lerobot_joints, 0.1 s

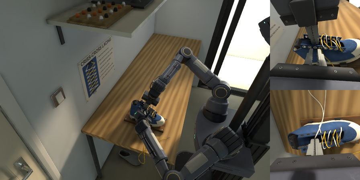R joints 10 57 54 96 -85 70 169, 535 -36 154, 36 -2 -93, -93 7 -36, 3. L joints 48 89 82 96 -63 42 -83, 540 12 146, 21 -88 -42, -83 7 -56, 13. Torso joints 534. Base. Camera 363 818 1047, 21 -73 -65, -96 -28 0
{"right_j1.pos": 10.0, "right_j2.pos": 57.0, "right_j3.pos": 54.5, "right_j4.pos": 96.3, "right_j5.pos": -84.6, "right_j6.pos": 70.0, "right_j7.pos": 168.8, "right_grip.pos": 2, "left_j1.pos": 48.3, "left_j2.pos": 89.0, "left_j3.pos": 81.6, "left_j4.pos": 96.5, "left_j5.pos": -62.7, "left_j6.pos": 41.6, "left_j7.pos": -83.4, "left_grip.pos": 12, "t1.pos": 534.0, "forward.pos": 0.0, "left.pos": 0.0, "turn_left.pos": 0.0}

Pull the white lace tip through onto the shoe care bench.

{"right_j1.pos": 8.9, "right_j2.pos": 57.6, "right_j3.pos": 54.1, "right_j4.pos": 95.5, "right_j5.pos": -84.7, "right_j6.pos": 70.2, "right_j7.pos": 169.2, "right_grip.pos": 3, "left_j1.pos": 47.8, "left_j2.pos": 88.9, "left_j3.pos": 81.3, "left_j4.pos": 96.6, "left_j5.pos": -63.0, "left_j6.pos": 41.0, "left_j7.pos": -82.7, "left_grip.pos": 12, "t1.pos": 534.0, "forward.pos": 0.0, "left.pos": 0.0, "turn_left.pos": 0.0}
